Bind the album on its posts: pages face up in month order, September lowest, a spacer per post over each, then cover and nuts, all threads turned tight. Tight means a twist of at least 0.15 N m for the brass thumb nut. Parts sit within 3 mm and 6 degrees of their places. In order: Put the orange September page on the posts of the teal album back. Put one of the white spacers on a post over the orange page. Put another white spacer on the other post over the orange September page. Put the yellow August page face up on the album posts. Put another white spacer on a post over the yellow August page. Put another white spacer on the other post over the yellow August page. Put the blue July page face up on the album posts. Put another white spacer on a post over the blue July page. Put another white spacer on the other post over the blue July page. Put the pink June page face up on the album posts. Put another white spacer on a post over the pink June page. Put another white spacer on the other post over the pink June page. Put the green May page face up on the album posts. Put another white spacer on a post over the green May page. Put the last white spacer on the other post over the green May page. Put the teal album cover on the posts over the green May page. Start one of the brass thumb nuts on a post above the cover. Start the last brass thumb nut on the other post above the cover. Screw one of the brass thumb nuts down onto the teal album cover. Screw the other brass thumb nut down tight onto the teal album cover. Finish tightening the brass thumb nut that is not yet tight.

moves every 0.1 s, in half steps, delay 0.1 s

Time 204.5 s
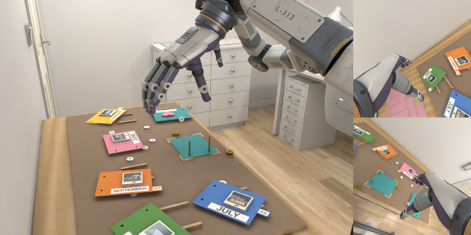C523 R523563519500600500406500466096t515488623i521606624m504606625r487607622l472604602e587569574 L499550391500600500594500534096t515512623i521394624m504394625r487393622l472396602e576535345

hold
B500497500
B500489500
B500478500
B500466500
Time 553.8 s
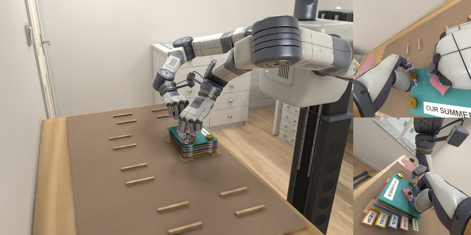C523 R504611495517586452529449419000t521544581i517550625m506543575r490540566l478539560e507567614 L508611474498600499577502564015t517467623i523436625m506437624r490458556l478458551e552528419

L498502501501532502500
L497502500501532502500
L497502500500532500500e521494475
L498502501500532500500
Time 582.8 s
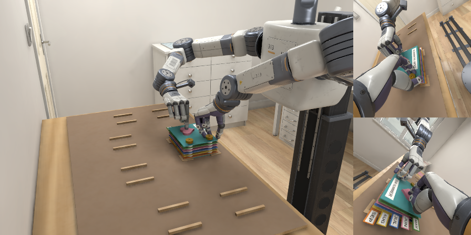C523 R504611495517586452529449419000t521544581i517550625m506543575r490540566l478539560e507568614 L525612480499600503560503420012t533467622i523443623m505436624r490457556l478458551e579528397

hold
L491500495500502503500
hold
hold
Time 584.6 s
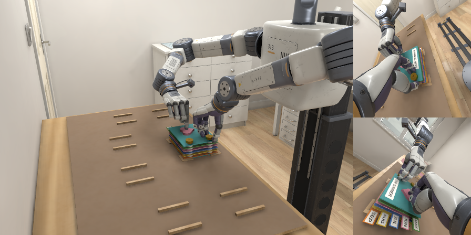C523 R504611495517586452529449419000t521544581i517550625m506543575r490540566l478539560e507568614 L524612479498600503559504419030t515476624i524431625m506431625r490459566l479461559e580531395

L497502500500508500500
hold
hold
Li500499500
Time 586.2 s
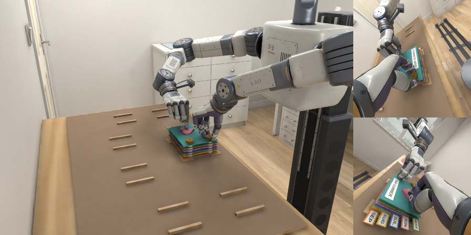C523 R504611495517586452529449419000t521544581i517550625m506543575r490540566l478539560e507568614 L524612479499600503553503415015t515468624i523436625m506439624r490460562l479461556e580532395

L498500501500522500500r500500497l500500498
L498502501500528500500l500500498
L498502501500530500500r500499497l500500498
L498500501500532500500
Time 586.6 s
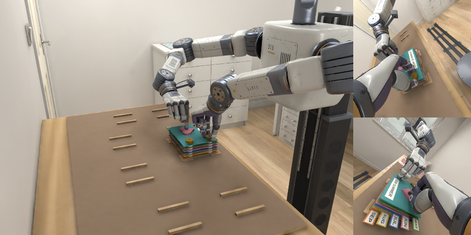C523 R504611495517586452529449419000t521544581i517550625m506543575r490540566l478539560e507568614 L523612479499600504535504407015t518468624i524436625m506440624r490459559l479461553e579537394

L500500503500532500500t499475490r500499498l500499498
L500500503501532502500e488524502
Ri499504500 L501500502500534500500t497475490m500506497r500499498l500499499
L500500503500534500500
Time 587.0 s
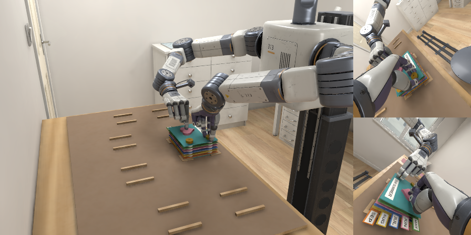C523 R504611495517586452529449419000t521544581i517550625m506543575r490540566l478539560e507568614 L523612479499600504516504401014t519468624i524436625m506440624r490458557l479460552e577543394

L500500503500534500500t496476490r499499499l500499499
L500500503500532500500
L500500503498532501500t495476490l500499500e480508511
L500500503498532501500
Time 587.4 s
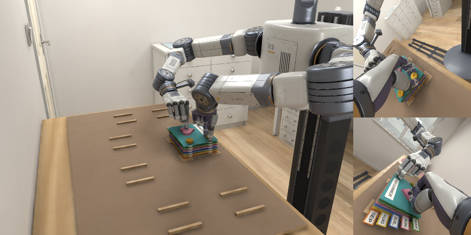C523 R504611495517586452529449419000t521544581i517550625m506543575r490540566l478539560e507568614 L523612479500600504490504401015t520468624i524436625m506440624r490458556l478459551e573546396

L500500503500532500500
L501500502500530500500t492476490r500499500
L501500502500524500500e483498514
L501500502500518500500t489476490
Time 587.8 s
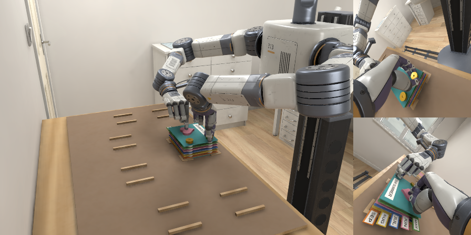C523 R504611495517586452529449419000t521544581i517550625m506543575r490540566l478539560e507568614 L523612479501600504474504404014t522468624i524436625m505440624r490457556l478459551e569548399

hold
Lt496475491i498513496m500507497
hold
hold
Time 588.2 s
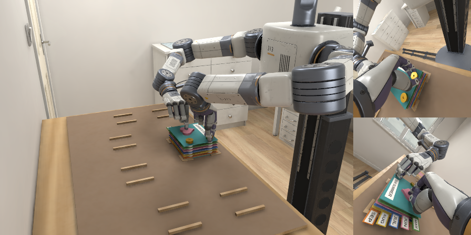C523 R504611495517586452529449419000t521544581i517550625m506543575r490540566l478539560e507569614 L523611479501600504470504405014t523467624i524436626m505441624r490457556l478459551e568547399

L500502503498508501500t496475489i498514495m501507496
L500502503498514501500t496473489i498515495m501508496
L500502503501522502500t495473488
L501502502501526502500m500507496
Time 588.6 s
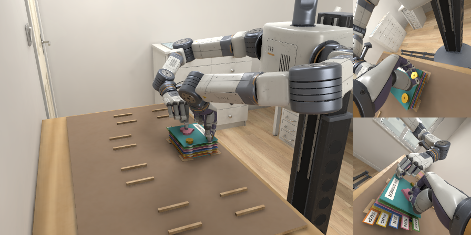C523 R504611495517586452529449419000t521544581i517550625m506543575r490540566l478539560e507569614 L523612479501600504460504408013t526467624i524436625m506442623r490457556l478459551e566548401

L501502502500528500500
L501502502500530500500
L501502502500530500500e476498522
L503500500500530500500
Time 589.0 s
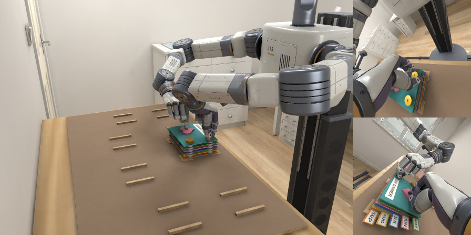C523 R504611495517586452529449419000t521544581i517550625m506543575r490540566l478539560e507569614 L523612480502600504445504417012t529466623i523436625m505443623r490457556l478459551e562549404

L503500500498532501500
L503500500500532503500t490474489
L502500499500530503500t489472489i499517495m501506497
L502500499498526501500
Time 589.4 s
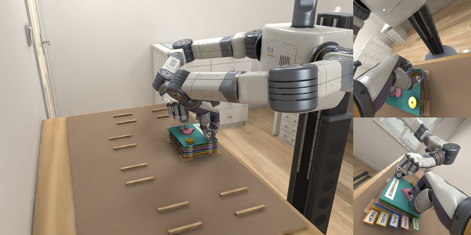C523 R504611495517586452529449419000t521544581i517551625m506543575r490540566l478539560e507569615 L523612480502600504429504430009t533465623i523436625m505446622r490457556l478459551e558550408

Ri500503500 L503500498498520501500
L503502498498514501500t487478492i498516495m500502499r500500499l500499499
L502502496498508501500t486483495i498513496m500499501
Lt486484495
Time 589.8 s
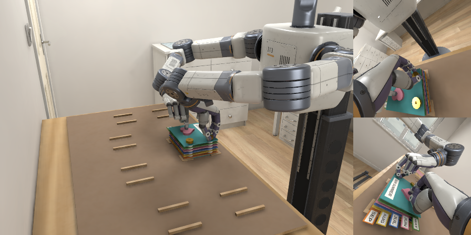C523 R504611495517586452529449419000t521544581i517551625m506543575r490540566l478539560e507569614 L523611480502600504422504438008t531464623i524436626m505446622r490457555l478458550e556550410

Ri499503500 L502502496497502500500
Ri499503500 Lt487487496i498511497m501498501
Ri499503500 Li498512497
Lt492489497i499509498m501499501
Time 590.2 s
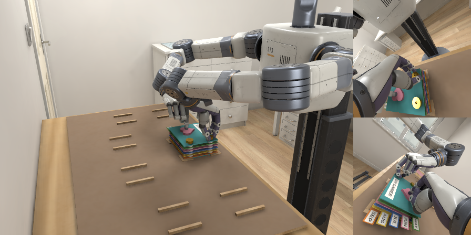C523 R504611495517586452529449419000t521544581i517551625m506543575r490540566l478539560e507569614 L523611480502600503422504438009t530465624i523435626m505446622r490457555l478458550e556550410

Lt497496499i500503499m500500501
Lt500501500i500499500m500499500
Lt500503500i500497500m500497500
Lt499505500i500495500m500494500
Lt492510500i500493499m500487502r500502504l500500503
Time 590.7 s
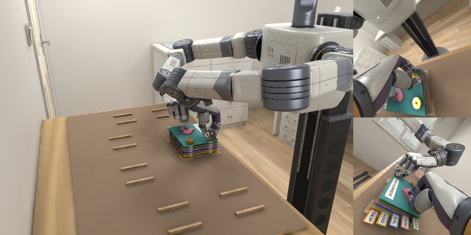C523 R504611495517586452529449419000t521544581i517551625m506543575r490540566l478539560e507569614 L523611480502600503421504438017t531469624i524431626m505443622r490457555l478458550e556550410

Lt487511501i500497499m501484504r500501503l500501504
Lt485509500i500501499r500502507l501503506
Ri499502500 Lt486506500m501497501r500501504l501501503
Lt488504499l501502504
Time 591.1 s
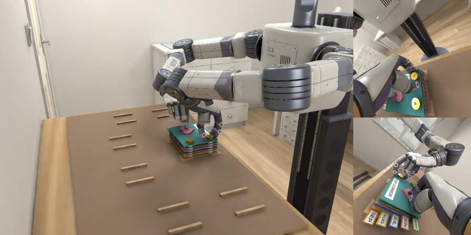C523 R504611495517586452529449419000t521544581i517550625m506543575r490540566l478539560e506569614 L523611480502600503421503438032t516478624i524431625m506429625r490459562l478460556e556550410

Ri499503500 Lt491502500m500502500r500500502l501501503
Lr500500502
L500502500500496500500t498499500r500500502l500500502
L502502499498476501500t500499500r500500502l500500501e516490482
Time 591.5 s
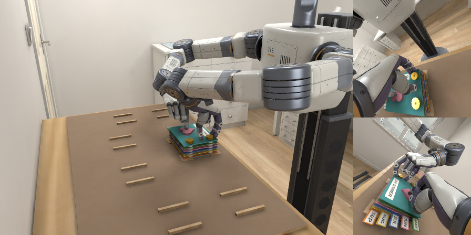C523 R504611495517586452529449419000t521544581i517550625m506543575r490540566l478539560e507569614 L523611480502600503422503437033t509479624i524431625m506431625r490459564l479461559e556550410

L502502496497454502500t504499500
L500502497500448500500t506493500i500502500m500502500l501500499
L497504500503456498500t506488498i499505499m500505498r500500497l501500497
L496502501503472498500t505486498i499506499m500506498
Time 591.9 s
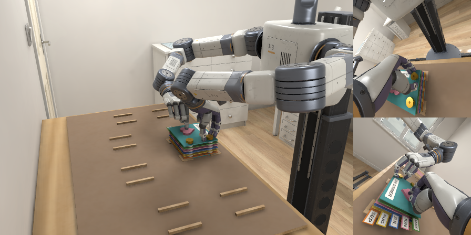C523 R505611495517586452529449419000t521544581i517550625m506543575r490540566l478539560e507568614 L523611479501600502446502416025t513474623i523433625m506434625r490460565l479461558e562549404

Lt503502501i500498500m500497500r500500501l500500501
Lt502507502i501496501m500495502r500500502l500500502
Lt502508502i501495501r500500502
Lt501507502i500498501r500500501l500500501
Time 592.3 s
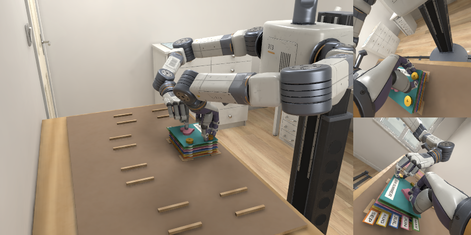C523 R504611495517586452529449419000t521544581i517550625m506543575r490540566l478539560e507568614 L523611480501600503450503413028t515474624i524430626m506431625r490460565l479461559e563549403

Lt501507501r500500501
Li500501500
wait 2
L498504497t500504501
Lt500496501i500506500m500506500
Lt499489500m500511500
L498506497502500499500t499492500i500507500m500506500
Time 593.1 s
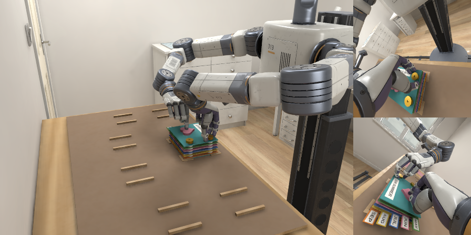C523 R504611495517586452529449419000t521544581i517550625m506543575r490540566l478539560e507568614 L523611479501600503450503413024t516474625i524435626m506436626r490460566l478461560e563549403

L497506500t499492499i500502499m500505499
Li499504499
Lt501485495i498508497m500508497r500500498l500500498
Lt502474491i498514496m500512495r500500497l501500497
Lt503470487i498517494m499514493
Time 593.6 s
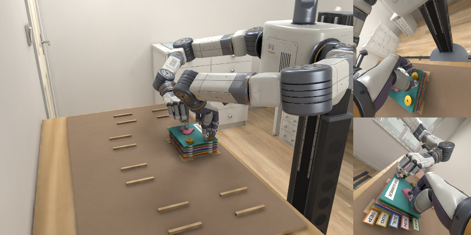C523 R504611495517586452529449419000t521544581i517550625m506543575r490540566l478539560e507568614 L523611479501600503451503413016t515469625i524436626m506439626r490460565l478461559e563549403

L499506498500502500500r500500497l501499497
L499504498500508500500t504471488i496517494m499512494r500500497
L500504500502516499500t504473489i496518494m500510496l501499498
L500504500502524499500m500509496r500500497l500500498
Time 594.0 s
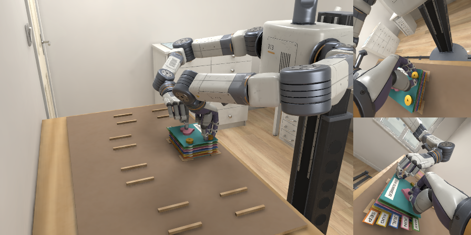C523 R504611495517586452529449419000t521544581i517550625m506543575r490540566l478539560e507568614 L523611479501600503446504416011t514466624i524436626m505444624r490460561l479460555e562550404

L502504499501528502500t504477491i497517494m500507497l500500498
L502504499500530500500t504478492i497516494m500506497r500499497l500500498
L502504499500532500500t503480493i497516495m500505498l500499498e478500520
L502504499500534500500m501504498
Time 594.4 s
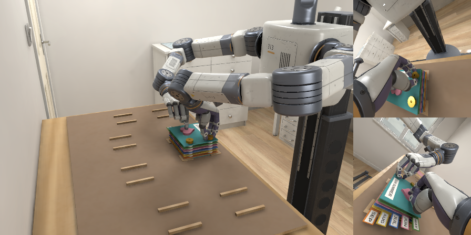C523 R504611495517586452529449419000t521544581i517551625m506543575r490540566l478539560e507567614 L522611480502600504433504426011t516467624i524436626m505445624r490459558l479460553e558551407

L502504499498534501500t500480493m501503499r499499499
L503504498498534501500t499481493l500499499
L503504498500534500500t498482494i497515495m500501500r500499499
Ri500503500e498500501 L502504496500534500500i498514496r500499499e482498522
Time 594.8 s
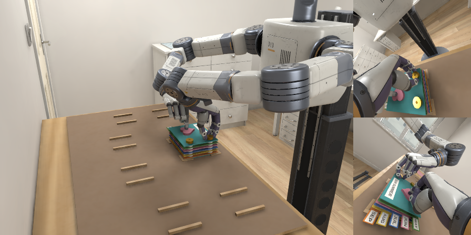C523 R504611495517586452529449419000t521544581i517551625m506543575r490540566l478539560e507567614 L522611480501600503416503446012t518467624i524435626m506445624r490458557l478458551e554551412

L502504496499532498500t497482494i498515495
L502504496499532498500i499513496m500500499r500499499
L502504496500530500500i498515495
Ri499502500 L503504495500524500500t496484494m501500500
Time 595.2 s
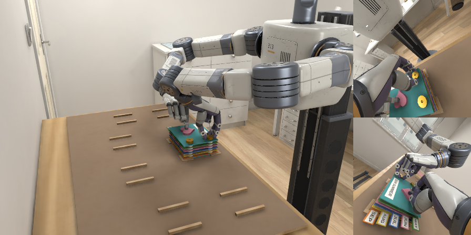C523 R504611495517586452529449419000t521544581i517551625m506543575r490540566l478539560e506567614 L523611480502600503407503462012t518467624i524435626m506445624r490457556l478458551e551551416

L503504495500518500500t497482493i498517494
L501504494t497480493m500502499
Lt497479492i498517494
hold
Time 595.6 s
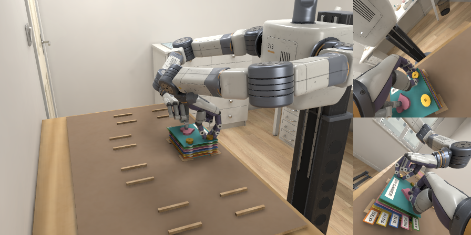C523 R504611495517586452529449419000t521544581i517551625m506543575r490540566l478539560e507567614 L523611480502600503404503471011t517467624i525435626m505445624r490457556l478458551e550551417

L501504494
L501504494500504500500t497479492i497518494
L501504494500510500500
L501504494500518500500e492494512
L501504494498526501500
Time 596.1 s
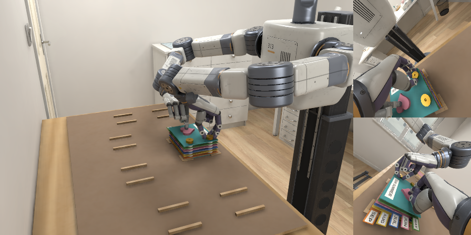C523 R504611495517586452529449419000t521544581i517550625m506543575r490540566l478539560e506567614 L523611480502600503403503476011t515467624i525435626m505445624r490457556l478458551e549550418

L501504494498530501500
L501504494499532498500
L501504494499534498500
L501504494500534500500m501501500
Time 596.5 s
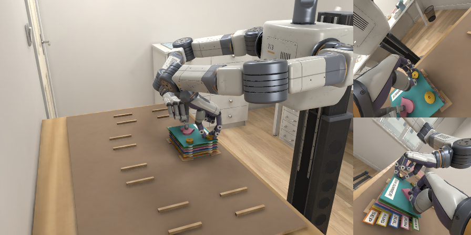C523 R504611495517586452529449419000t521544581i517551625m506543575r490540566l478539560e506567614 L523611481502600502400503497011t514466624i525435626m505445624r490457556l478458551e547550422

L501504494500534500500e488490520
L499504496498534501500e487478523
Ri500502500 L498504494498532501500t500481493e491468520
L499504493500524500500i497515495
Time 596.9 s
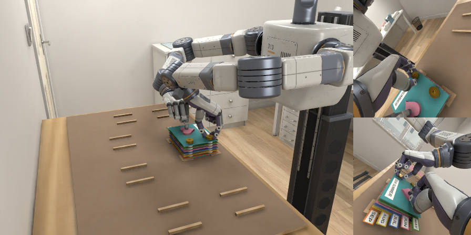C523 R505611495517586452529449419000t521544581i517551625m506543575r490540566l478539560e506567614 L524611481502600501402502519011t514466624i525435626m506445624r490457556l478458551e544546426

L497504493500518500500m501500500
L497504493
hold
Li498517494m500499500
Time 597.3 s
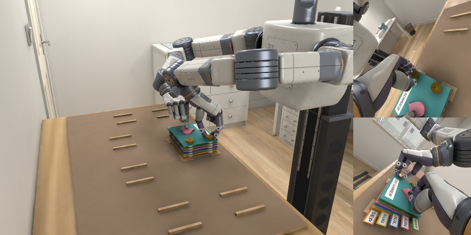C523 R504611495517586452529449419000t521544581i517551625m506543575r490540566l478539560e506567614 L524611481502600501403502526011t515466624i524435626m506445624r490457556l478458551e544545427

hold
L498504491500504500500
L498504491500510500500t499480493i497519494
L497504490498516501500t500479492i497519493
L498504491498524501500
L497504490498530501500i497517494e494492512
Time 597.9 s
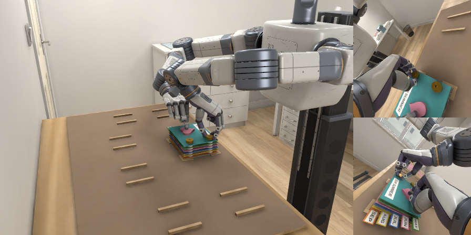C523 R504611495517586452529449419000t521544581i517551625m506543575r490540566l478539560e506567614 L524611481502600501406502533010t513465623i524435626m506446623r490457556l478458551e543545428

Ri499501500 L494502489498532501500t505484495i497518494e496488511
L494502489498532501500t507485495i498516495m500499501e496488511
L493502491500532500500t507484494i498519493m500501500
L493504491500532500500i498517494
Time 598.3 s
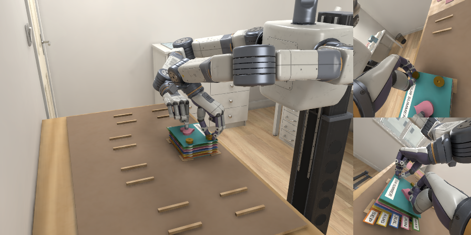C523 R505611495517586452529449419000t521544581i517550625m506543575r490540566l478539560e506567614 L524611481502600501416502555009t511464623i523435626m506445624r490457556l478458551e542543431

L493504491498532501500
L493504491498532501500t505484494i499516495m500499501
Ri499502500 L493504491498532501500
Ri499502500 L491504489498530501500t504484495m500505497
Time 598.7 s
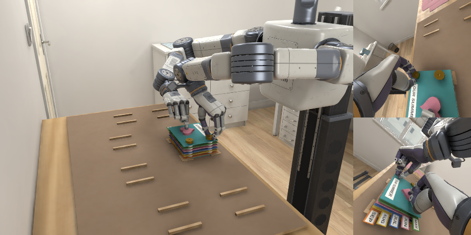C523 R505611495517586452529449419000t521544581i517550625m506543575r490540566l478539560e506567614 L525611481502600500428502570010t513465623i522435626m506445624r490457556l478458551e542543432

Ri499502500 L494504492498524501500i498518493
Ri499502500 L494502492498516501500
hold
L492504493500504500500
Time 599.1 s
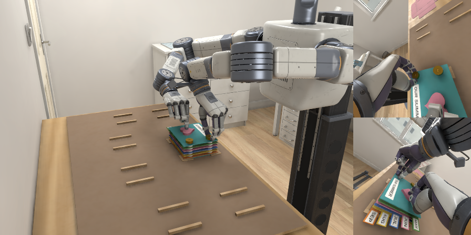C523 R505611495517586452529449419000t521544581i517550625m506543575r490540566l478539560e506567614 L525611480501600500439501579010t514467624i524436625m506447623r490457556l478458551e542542433

Lt503481494m500503498
hold
Lt502486496i498514496
Lt501495499i499505499m500501500
Lt500501500i500499500m500499500
Lt500503500i500497500m500497500
Ri499503500 L492504493t500505500i500496500m500495500
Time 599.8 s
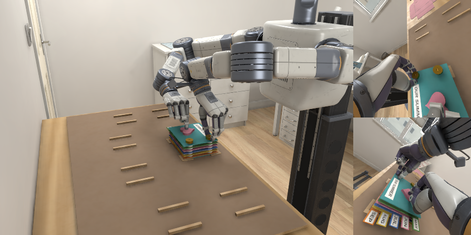C523 R504611495517586452529449419000t521544581i517550625m506543575r490540566l478539560e506567614 L524611480501600500439501580013t514467624i524433626m506446623r490457556l478458551e542542432

Lt501509501i500493500m501485501r500502504l500501504
Lt502510501i500496500m501483502l500501503
Lt502511501i500501500m501483502r500502507l501502506
Ri499503500 Lt503509501m500495501l500501503
